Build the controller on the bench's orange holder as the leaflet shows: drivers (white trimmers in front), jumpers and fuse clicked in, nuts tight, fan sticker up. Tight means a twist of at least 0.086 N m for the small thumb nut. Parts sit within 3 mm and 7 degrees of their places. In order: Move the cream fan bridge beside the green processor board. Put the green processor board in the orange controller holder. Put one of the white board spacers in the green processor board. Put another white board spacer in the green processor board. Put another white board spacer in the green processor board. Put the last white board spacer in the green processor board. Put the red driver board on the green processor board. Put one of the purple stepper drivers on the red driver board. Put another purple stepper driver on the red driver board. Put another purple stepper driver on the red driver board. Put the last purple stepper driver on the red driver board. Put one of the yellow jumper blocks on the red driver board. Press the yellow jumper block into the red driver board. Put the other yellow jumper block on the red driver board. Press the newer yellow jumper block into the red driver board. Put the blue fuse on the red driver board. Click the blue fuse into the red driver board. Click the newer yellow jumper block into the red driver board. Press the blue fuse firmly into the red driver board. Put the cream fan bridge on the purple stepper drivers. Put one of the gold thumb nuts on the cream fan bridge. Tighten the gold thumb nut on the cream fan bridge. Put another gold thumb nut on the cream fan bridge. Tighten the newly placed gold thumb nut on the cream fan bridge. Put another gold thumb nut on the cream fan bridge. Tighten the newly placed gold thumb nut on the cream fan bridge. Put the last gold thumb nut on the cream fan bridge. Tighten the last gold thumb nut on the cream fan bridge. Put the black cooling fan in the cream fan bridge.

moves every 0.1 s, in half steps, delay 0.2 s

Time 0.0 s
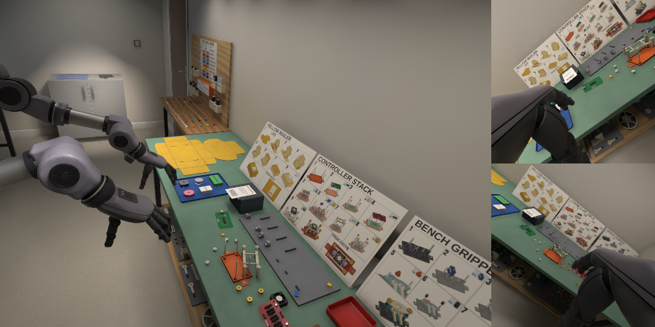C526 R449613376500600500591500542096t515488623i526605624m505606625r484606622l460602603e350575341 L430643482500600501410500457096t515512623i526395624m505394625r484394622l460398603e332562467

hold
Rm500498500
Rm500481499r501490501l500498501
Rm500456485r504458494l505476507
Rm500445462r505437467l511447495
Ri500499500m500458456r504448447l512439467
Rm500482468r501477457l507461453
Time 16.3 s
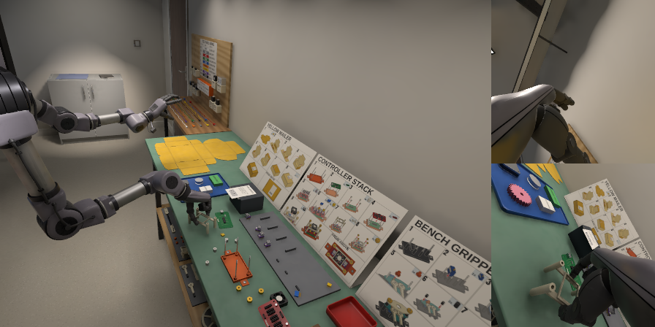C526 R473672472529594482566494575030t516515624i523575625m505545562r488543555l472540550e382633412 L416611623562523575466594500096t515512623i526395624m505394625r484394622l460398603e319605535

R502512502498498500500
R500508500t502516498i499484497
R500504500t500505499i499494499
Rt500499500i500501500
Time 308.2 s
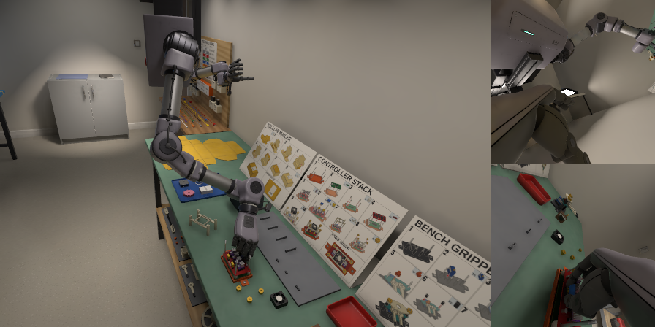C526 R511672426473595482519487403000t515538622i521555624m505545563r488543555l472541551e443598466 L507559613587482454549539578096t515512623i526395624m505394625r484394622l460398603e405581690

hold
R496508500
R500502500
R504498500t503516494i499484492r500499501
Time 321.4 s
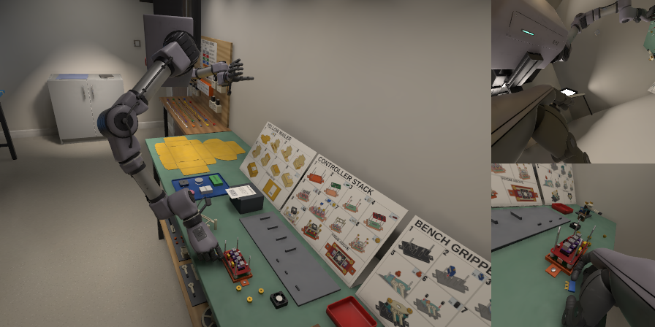C526 R486683436519597516558502419014t516526608i523567609m505544574r489540566l473538560e413574451 L507559613587482454549539578096t515512623i526395624m505394625r484394622l460398603e405581690

Rt500501500i500499500
Rt500505500i500495500
R500502500
Ri500495500
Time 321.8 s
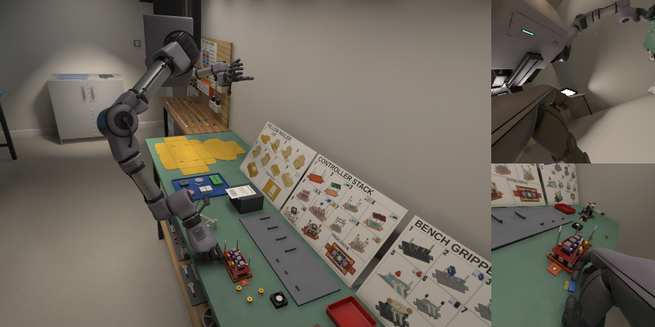C526 R486683436519597518560503420014t516526608i523566609m505544574r489540566l473538560e413573451 L507559613587482454549539578096t515512623i526395624m505394625r484394622l460398603e405581690

Ri500495500
Rt500501500i500495500
Rt500498500i500499500
R500500500t500501499i500499499m500500499r500500499l500500499
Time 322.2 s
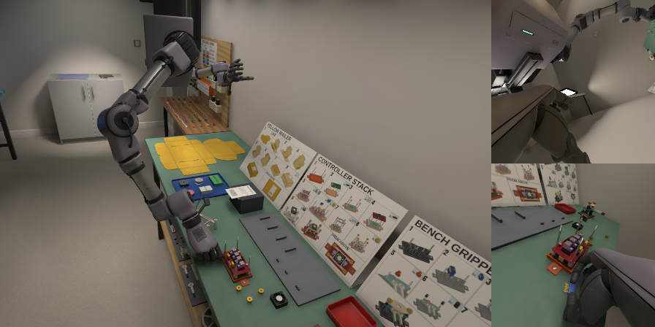C526 R486684436519597518560503420006t516531608i522561609m505544574r489540566l473538560e413574451 L507559613587482454549539578096t515512623i526395624m505394625r484394622l460398603e405581690

Rt501503498i500498498m500500497r500500497l500500497
hold
Rt501505499i500496499m500500497r500500497
Rt500504500m500500497r500500497l500500498
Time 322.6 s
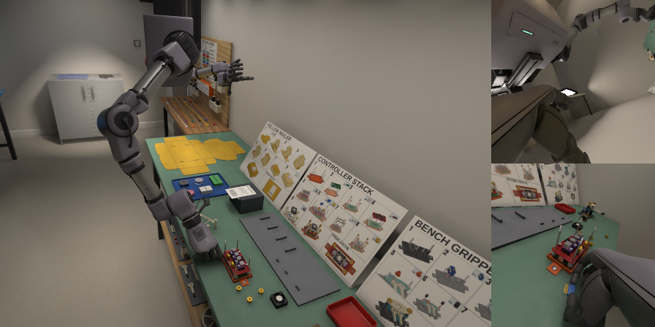C526 R486683436519597518560503420006t516530608i522559609m505544573r489540565l473538559e413574451 L507559613587482454549539578096t515512623i526395624m505394625r484394622l460398603e405581690

Rm500500497l500500498
Rt500504499m500500497r500500497l500500498
R500500500m500500497l500500498
R500498500500498500500
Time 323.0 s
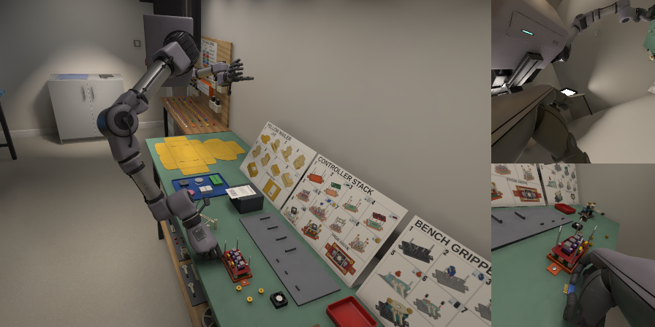C526 R486683436519597518560503420006t516531608i522559610m505544569r489540561l473538556e413573451 L507559613587482454549539578096t515512623i526395624m505394625r484394622l460398603e405581690

R498494502498496500500m500500497r500501498l500501498
R496492502498494502500
R497490504500494502500m500501499r500501499l500501499
R497488506502494502500t500502499i500498498m500500501r500501501l500501500
